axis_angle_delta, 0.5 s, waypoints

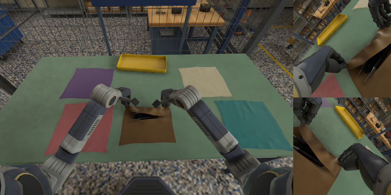R 490 -96 893, 1 1 -100, 97 26 1, 0, tips 15 43 123, 22 52 126, 4 49 125, -13 51 122, -28 53 109. L 501 101 894, 2 -1 -100, -97 26 -2, 0, tips 14 -41 125, 21 -51 126, 3 -49 125, -13 -47 122, -28 -49 110. Base. Head 0 52. Camera 108 0 1453, 61 0 -79, 0 -100 0

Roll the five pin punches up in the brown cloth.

right position: 0.1 -0.3 0.3; gripper: 2.7; thumb: 0.0 -1.8 0.1; index: 0.0 1.6 0.0; middle: 0.1 1.7 0.1; ring: 0.0 1.7 0.0; little: 0.0 1.7 0.0
left position: 1.9 0.1 1.9; rotation: 0.54 0.19 0.82 0.1; thumb: 0.5 -3.2 -1.6; index: -0.1 1.9 -0.9; middle: 0.1 0.7 -0.4; ring: 0.0 0.0 0.0; little: 0.0 0.0 0.0
base: 0.0 0.0 0.0
